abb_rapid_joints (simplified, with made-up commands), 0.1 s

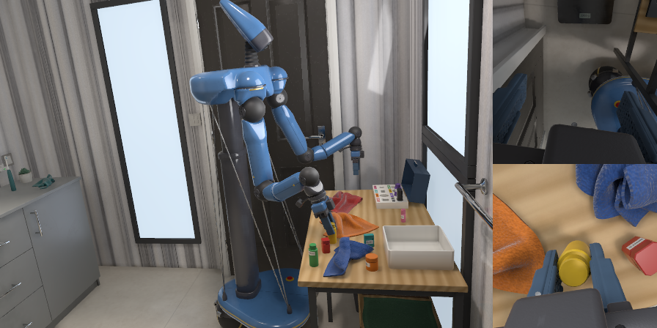R joints 37 0 118 10 -102 -28, 421 -425 59, 33 -3 -94, -9 -100 0, 31. L joints 32 16 96 0 -112 -32, 458 449 36, 0 0 -100, 0 -100 0, 94. Torso joints 649. Base. Camera 625 -1838 712, -34 91 -25, 94 32 -11
T_ROB_R: MoveAbsJ [37.2,0.2,118.4,10.4,-101.5,-28.4], v10, fine, tool0;
T_ROB_R: g_MoveTo 31.1;
T_ROB_L: MoveAbsJ [31.8,16.1,95.9,0.0,-112.0,-31.8], v10, fine, tool0;
T_ROB_L: g_MoveTo 94.0;
Set_torso [648.8];
Set_base [0.0,0.0,0.0];

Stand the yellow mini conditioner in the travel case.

T_ROB_R: MoveAbsJ [36.4,1.5,121.1,10.3,-105.4,-27.0], v150, fine, tool0;
T_ROB_R: g_MoveTo 28.6;
